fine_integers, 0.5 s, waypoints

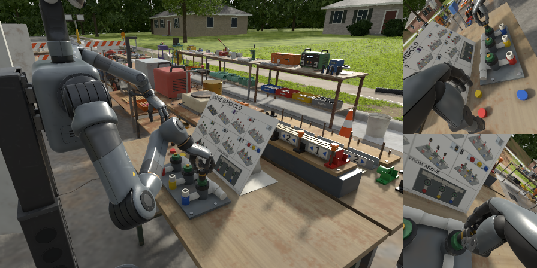R 445 -167 140, 1 2 -100, 92 -39 0, 18, tips 16 32 123, 25 65 124, 6 69 124, -13 41 58. L 462 299 205, 0 0 -100, -45 90 0, 69, tips 17 -4 124, 27 -89 125, 6 -90 125, -13 -40 66. Base. Camera -15 -903 665, 49 78 -39, 85 -53 0
44508,-16717,14020,-26137,-17267,-277,1801,1643,3236,12305,2516,6507,12445,560,6867,12369,-1339,4128,5775,46166,29879,20510,-7192,30559,-31,6888,1682,-396,12356,2743,-8917,12463,560,-8951,12485,-1313,-4047,6647,0,0,0

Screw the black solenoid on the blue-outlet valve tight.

44687,-16872,13680,-29480,-10743,36,302,2025,6214,11038,2329,4857,11885,560,5671,11921,-1344,4273,5641,46254,29754,20509,-7196,30568,-16,6880,1712,-400,12359,2749,-8931,12466,560,-8932,12484,-1316,-4053,6649,0,0,0
